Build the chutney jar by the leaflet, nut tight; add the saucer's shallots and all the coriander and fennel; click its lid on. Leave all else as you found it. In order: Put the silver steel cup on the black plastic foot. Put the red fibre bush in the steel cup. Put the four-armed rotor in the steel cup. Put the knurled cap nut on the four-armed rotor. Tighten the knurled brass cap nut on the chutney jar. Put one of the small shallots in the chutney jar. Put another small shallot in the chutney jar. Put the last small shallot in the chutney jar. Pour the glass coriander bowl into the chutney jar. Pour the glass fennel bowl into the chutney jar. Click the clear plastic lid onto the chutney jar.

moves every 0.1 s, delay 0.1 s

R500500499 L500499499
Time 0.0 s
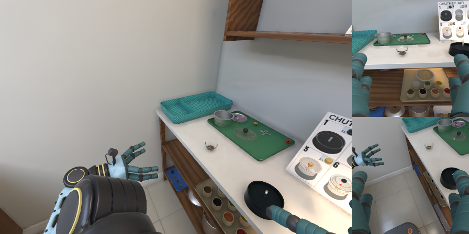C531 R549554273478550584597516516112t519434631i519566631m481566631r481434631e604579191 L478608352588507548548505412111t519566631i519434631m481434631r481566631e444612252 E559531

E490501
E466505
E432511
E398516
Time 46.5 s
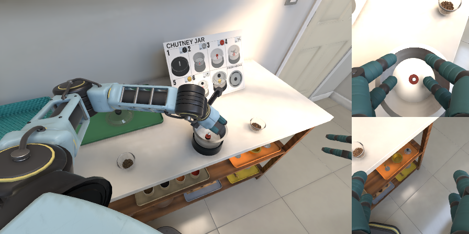C548 R622590299525577559592500462112t519434631i519566631m481566631r481434631e621577197 L536607340543581541569500427036t519527631i519474631m481473631r481527631e437572329 E532548

L440493541499489501500
L433499546499487501500
L431503548499487501500
L430505548500486501500
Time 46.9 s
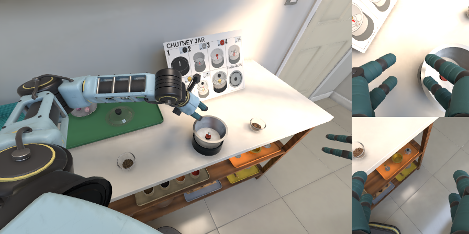C548 R622590299525577559592500462112t519434631i519566631m481566631r481434631e621577196 L519604353538581544576500436037t519527631i519473631m481473631r481527631e424566324 E532548

L430507549500486501500
L430508548500486501500
L430510548500486501500
L430510548500486500500
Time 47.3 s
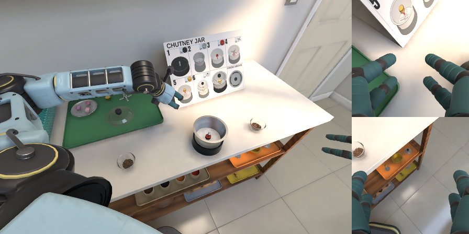C548 R622590299525577559592500462112t519434631i519566631m481566631r481434631e621577196 L495607370530582549586500449037t519527631i519473631m481473631r481527631e408558313 E532548

L430511548500486501500
L431511548500486500500
L431512548500486501500
L431512547500486501500
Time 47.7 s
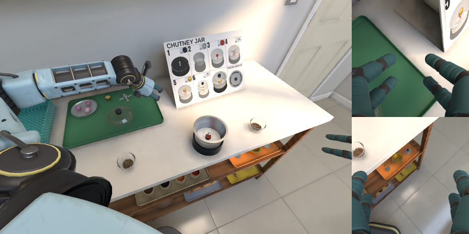C548 R622590299525577559592500462112t519434631i519566631m481566631r481434631e621577197 L476611383523582552592500460037t519527631i519473631m481473631r481527631e404555308 E532548

L431513547499486501500
L431514546500486500500
L433514545500487500500
L437514542500488501500
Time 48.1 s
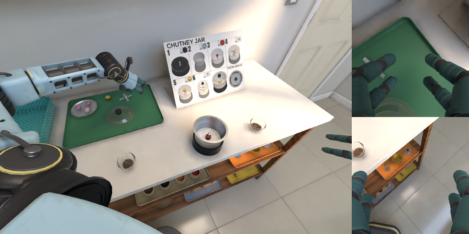C548 R622590299525577559592500462112t519434631i519566631m481566631r481434631e621577196 L453616400514583554597499475037t519527631i519473631m481473631r481527631e403555307 E532548

L449511534
L464509524
L479505514
hold
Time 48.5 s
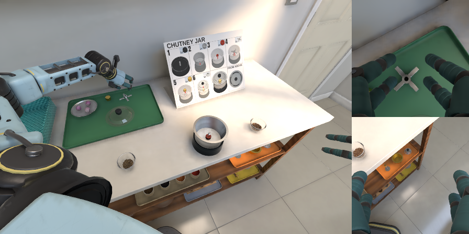C548 R622590299525577559592500462112t519434631i519566631m481566631r481434631e621577196 L440619409510583555598500482037t519527631i519473631m481473631r481527631e404557309 E532548

hold
hold
hold
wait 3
L501499498
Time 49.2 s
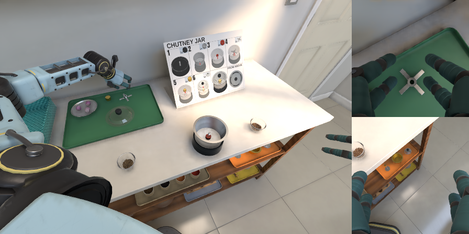C548 R622590299525577559592500462112t519434631i519566631m481566631r481434631e621577196 L438619410510583555598500482037t519527631i519473631m481473631r481527631e405557310 E532548

hold
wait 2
L501513496t500496500i500504500m500504500r500496500
L502526494500500499500t500497499i500504499r500495499
L502535493t500497500i500503500r500496500
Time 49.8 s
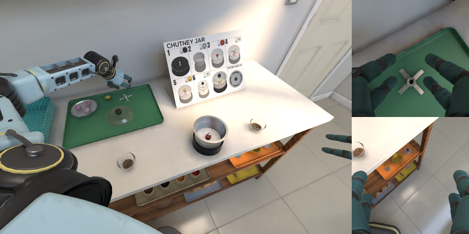C548 R622590299525577559592500462112t519434631i519566631m481566631r481434631e621577196 L438620410510583555598500482036t519527631i519474631m481473631r481527631e405557310 E532548

L502534495t500497499i500504499m500504499r500496499
L501524497t500501500i500499500m500499500r500501500
Lt500497499i500504499m500505499r500495499
Lt500501501i500499501m500499501r500500501
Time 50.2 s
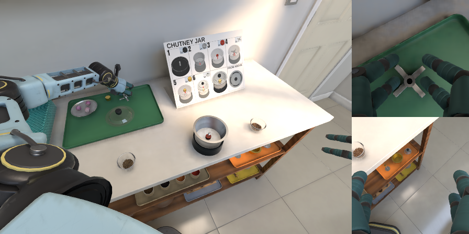C548 R622590299525577559592500462112t519434631i519566631m481566631r481434631e621577196 L439631408511583555598499482030t519523630i519477630m481477630r481523631e406560311 E532548

Lt500497500i500504500m500504500r500496500
Lr500497500
Lt500497499i500505499m500504499r500496499
Lt500497499i500504499m500504499r500496499
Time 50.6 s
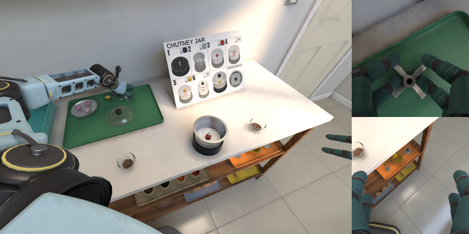C548 R622590299525577559592500462112t519434631i519566631m481566631r481434631e621577197 L439631408510583555598499482025t519521631i519480631m481479630r481520631e406560311 E532548

Lt500498500
hold
Lt500499500i500502500m500502500r500498500
Lt500498500m500502500r500498500
Lm500502500r500498500
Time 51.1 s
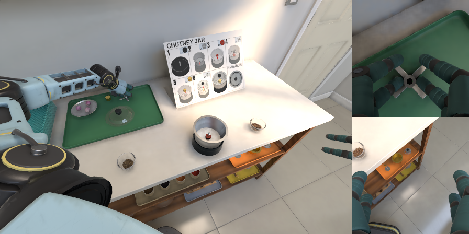C548 R622590299525577559592500462112t519434631i519566631m481566631r481434631e621577197 L439631408510583555598499482017t519518630i519484630m481483630r481516630e406560311 E532548

Li500501500m500502500r500498500
Lt500499500i500502500m500503500r500498500
Lt500499500r500497500
L500500499t500499500
Lt500499500i500501500
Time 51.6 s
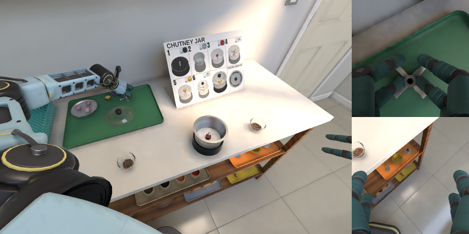C548 R622590299525577559592500462112t519434631i519566631m481566631r481434631e621577197 L439631408510583555598499482013t519516630i519486630m481484630r481515630e406560311 E532548

Lt500499500i500501500m500503499r500497499
Lt500499500i500501500
Lt500499500i500501500m500504499r500497499
Lt500499500
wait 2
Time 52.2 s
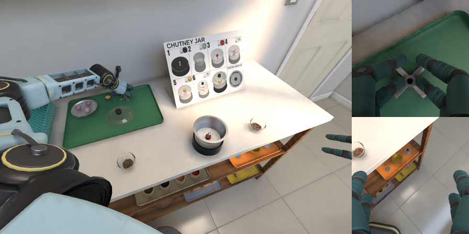C548 R622590299525577559592500462112t519434631i519566631m481566631r481434631e621577197 L439631408510583555598499482011t519515630i519487630m481484630r481515630e406560311 E532548

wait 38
L502483498
L505466495500501500500
L516447487500504500500
L529438477500507500500
L544440466500509500500
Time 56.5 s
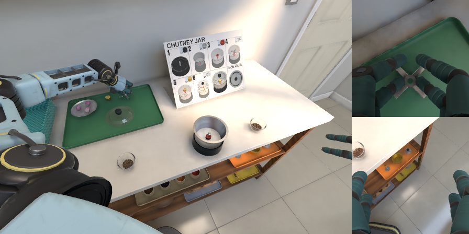C548 R622590299525577559592500462112t519434631i519566631m481566631r481434631e621577196 L441622406511583555598499480010t519514630i519487630m481484630r481515630e404556308 E532548

L555447458500511500500
L563458452500511500500
L568467449500512500500
L570474447500511500500
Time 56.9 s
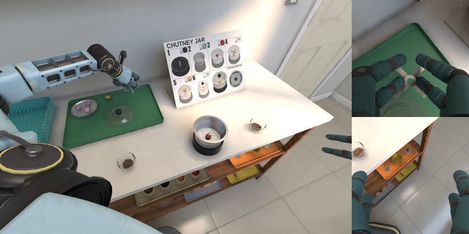C548 R622590299525577559592500462112t519434631i519566631m481566631r481434631e621577197 L458606395517583553595500470010t519514630i519487630m481484630r481515630e401552305 E532548

L572479446500512499500
L573484445499512499500
L573488444499512499500
Re500500501 L574492444499512500500e524517527
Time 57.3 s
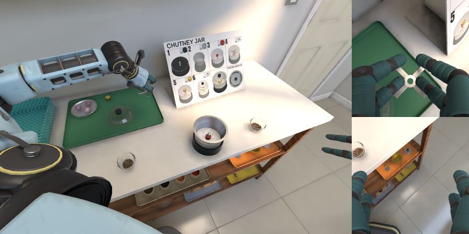C548 R622590299525577559592500461112t519434631i519566631m481566631r481434631e621577197 L479600379523583551591500459010t519514630i519487630m481484630r481515630e404554308 E532548

L574495444500511500500e532518532
L574498444500511500500
L573501444500511499500
L572505445500511499500
